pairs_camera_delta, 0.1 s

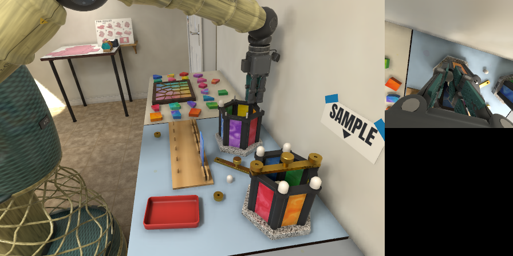R 214 -108 747, 6 85 53, 12 52 -85, 13. Camera 480, -5 -84 -53

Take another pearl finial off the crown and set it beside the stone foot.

position x=-2 y=-11 z=-6 grip=-6
